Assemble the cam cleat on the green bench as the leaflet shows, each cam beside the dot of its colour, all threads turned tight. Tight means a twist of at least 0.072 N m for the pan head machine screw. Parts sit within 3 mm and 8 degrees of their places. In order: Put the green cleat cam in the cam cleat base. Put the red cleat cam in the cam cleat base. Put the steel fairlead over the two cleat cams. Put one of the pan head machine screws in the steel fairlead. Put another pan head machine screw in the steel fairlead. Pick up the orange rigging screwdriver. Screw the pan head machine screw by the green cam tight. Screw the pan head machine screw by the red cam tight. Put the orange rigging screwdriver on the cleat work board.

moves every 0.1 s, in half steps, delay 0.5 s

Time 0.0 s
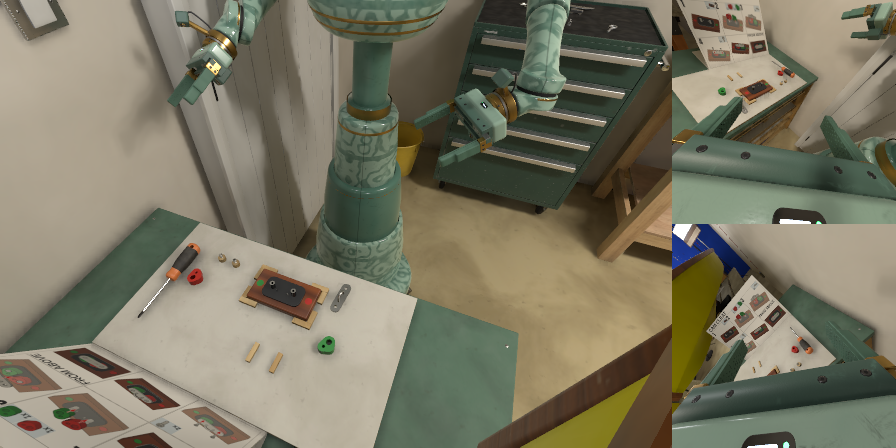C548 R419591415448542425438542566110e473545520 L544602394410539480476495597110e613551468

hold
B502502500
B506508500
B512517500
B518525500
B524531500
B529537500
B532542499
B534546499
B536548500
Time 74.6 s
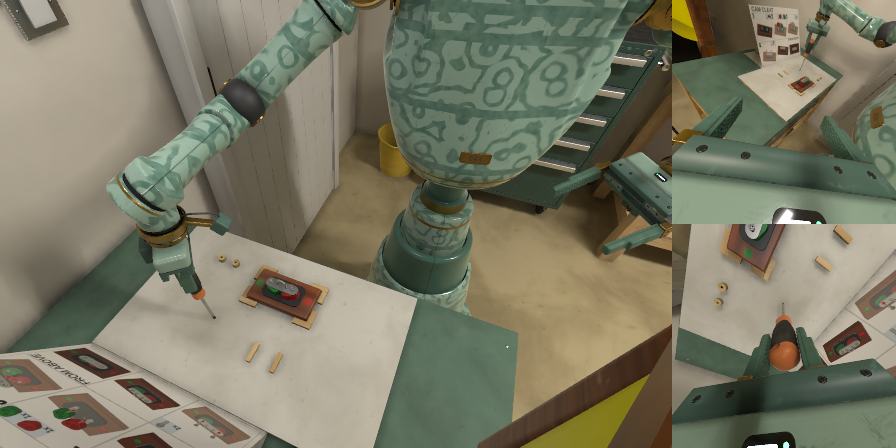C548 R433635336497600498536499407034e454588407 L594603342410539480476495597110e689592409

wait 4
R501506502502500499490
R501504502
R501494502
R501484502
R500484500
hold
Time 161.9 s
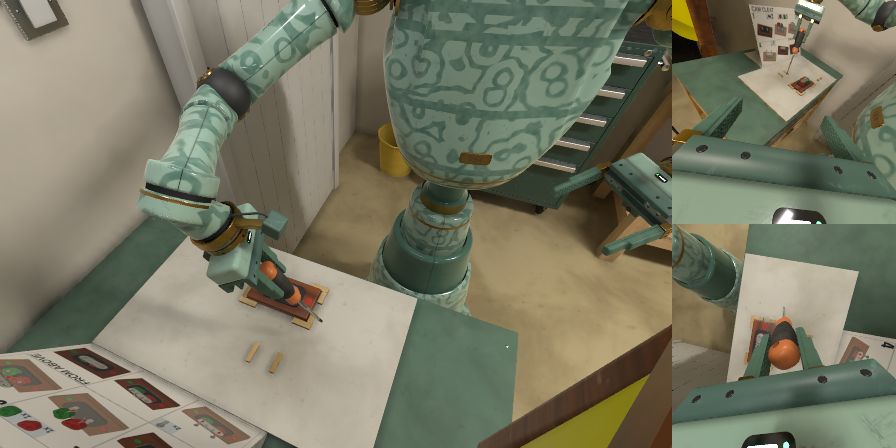C548 R474618322544589493483501402033e451579398 L594603342410539480476495597110e689591409

R403534537483570492500e532542582
R398538550482568493500e541544582
R394540563482568495500e549542581
R395544578482566499500e558540575
R396542590484564503500e563534568
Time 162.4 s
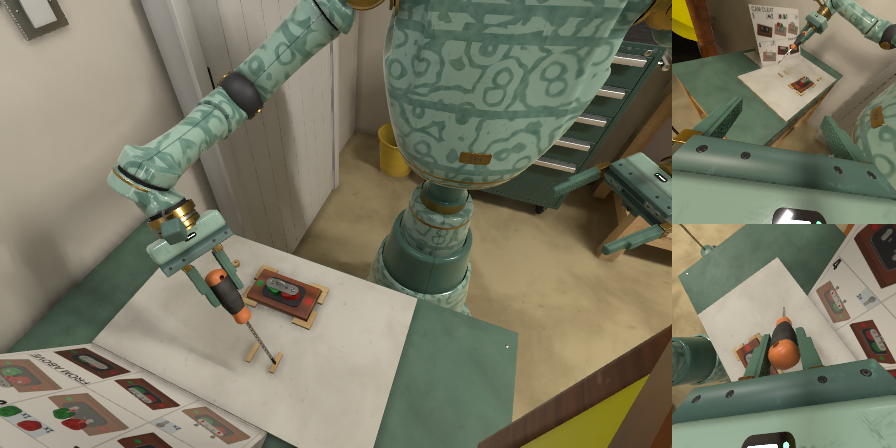C548 R451625323539578451420501440033e454590418 L594602342410539480476495597110e689591409

R402540599485560505500
R412538603486554504500
R428532598489546505500
R443524583492538506500
R458516563494528507500
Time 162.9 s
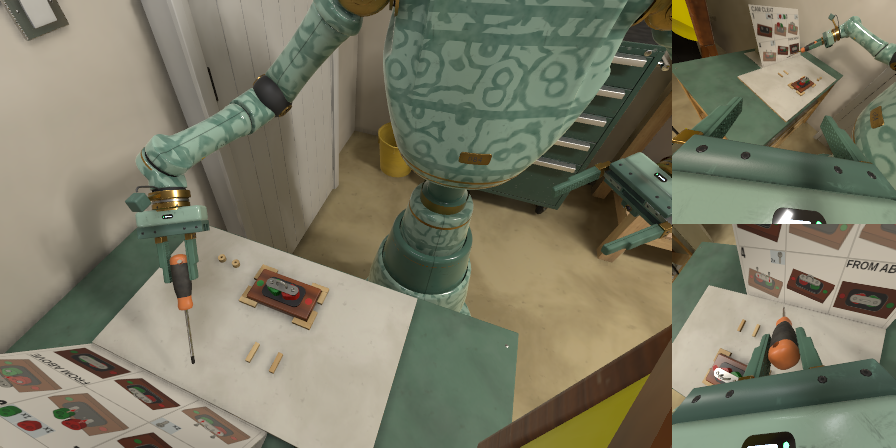C548 R424637341503566425400502498033e468600438 L594602342410539480476495597110e689591409

R474508540496516506500
R489500520499506503500
hold
R498498501501500502500
hold
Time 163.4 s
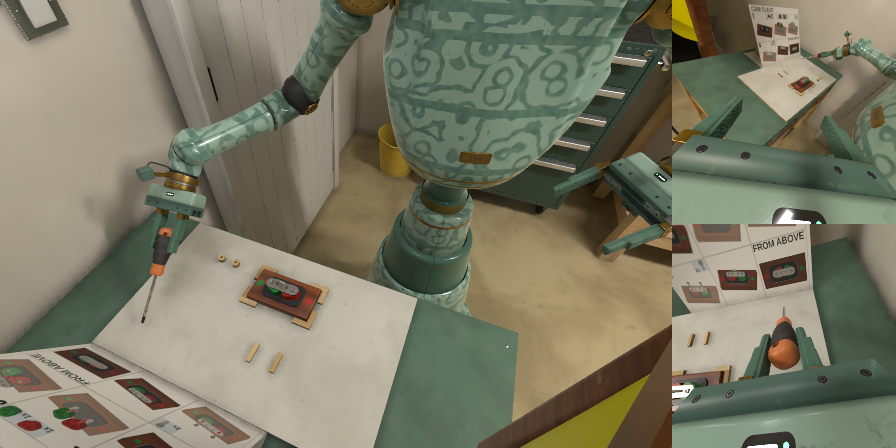C548 R407645362473559424406502534033e479605447 L594603342410539480476495597110e689591409

R500498500500500500505
R502512499
R503528501
R504544509
R506550519
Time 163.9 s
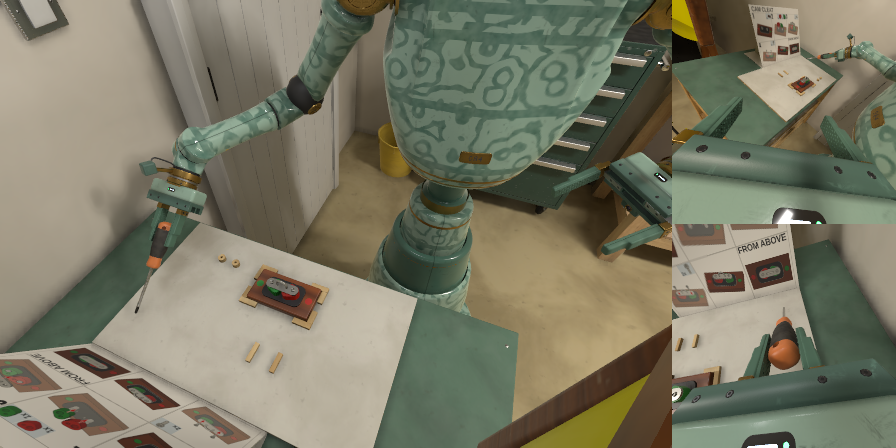C548 R405645366468557425408500539033e481605448 L594603342410539480476495597110e689591409

R511556524
R511564524
R508562518
R506552513
R504542509
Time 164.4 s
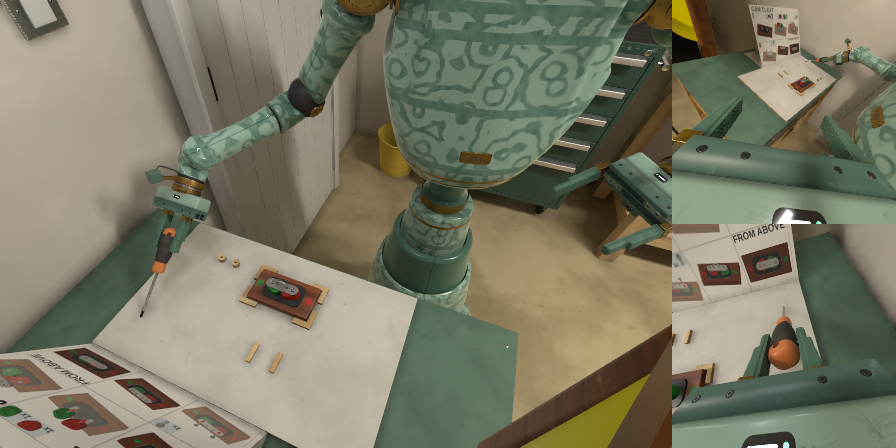C548 R405652367468557424408500539034e482606447 L594603342410539480476495597110e689591409

R503532507
R502520505
hold
hold
R501502502502500499513
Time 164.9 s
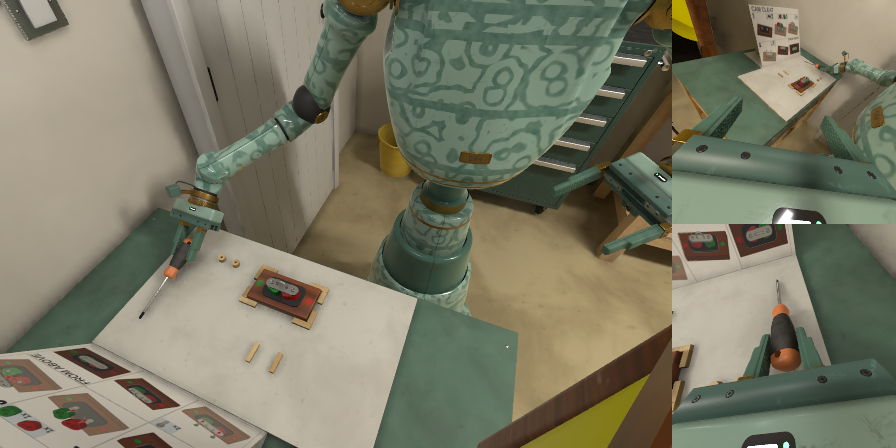C548 R407668372468556424408500539034e485609442 L594603342410539480476495597110e689591409

hold
hold
hold
hold
hold
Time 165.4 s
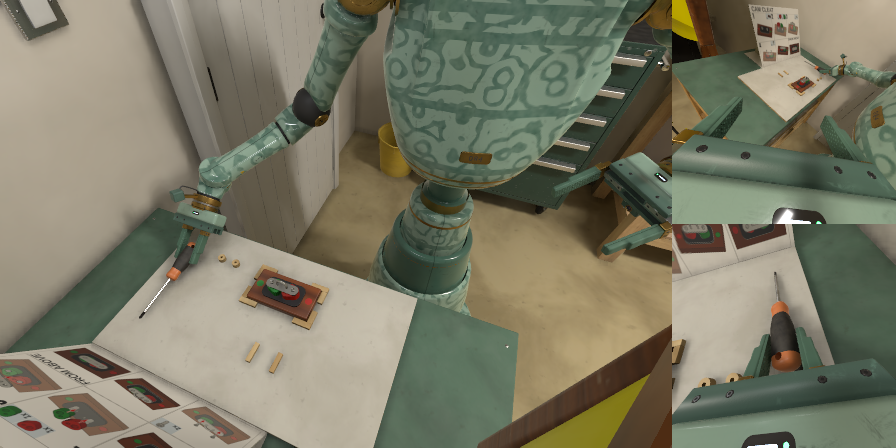C548 R408670372468556424408500539034e485609441 L594603342410539480476495597110e689591409

R498474501
R500446504
R507422516
R513406529
R517402538e516474574
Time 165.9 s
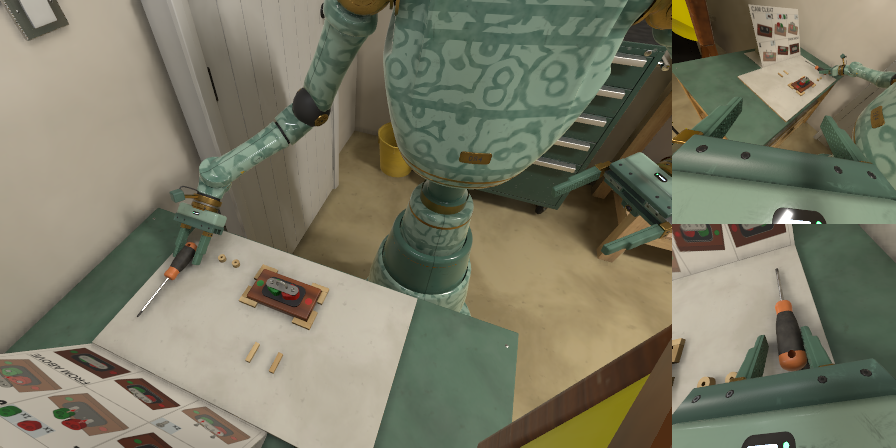C548 R408671373468557424408500539047e485609441 L594603342410539480476495597110e689591409

R516408541e517472567
R514428536
R511448526
R506474513
R502492504
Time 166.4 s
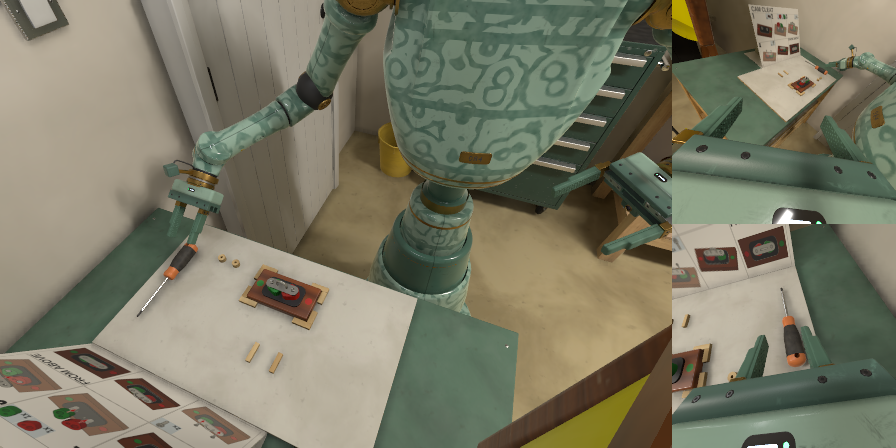C548 R410653377468558425408500539047e487605454 L594603342410539480476495597110e689591409

hold
hold
hold
hold
hold
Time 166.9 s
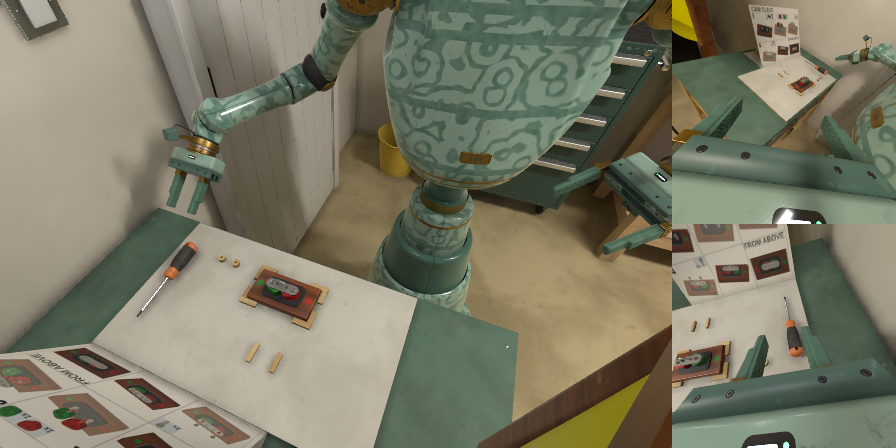C548 R413638384468557425408500539047e490599466 L594603342410539480476495597110e689592409

hold
hold
hold
hold
hold
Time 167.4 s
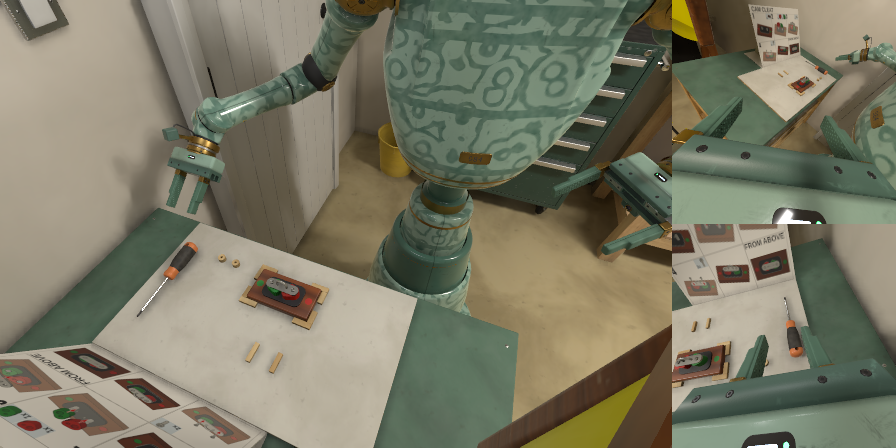C548 R413638384468557424408500539047e490599466 L594603342410539480476495597110e689592409

hold
hold
hold
hold
hold
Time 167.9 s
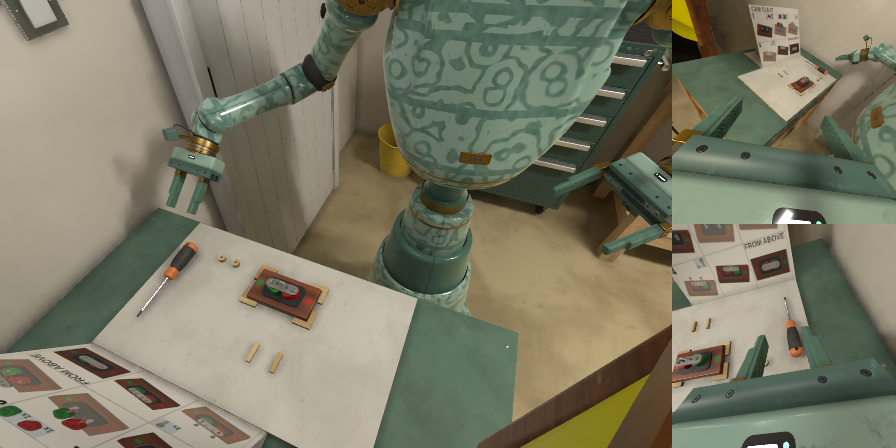C548 R413638384468557424408500539047e490599466 L594603342410539480476495597110e689592409

done
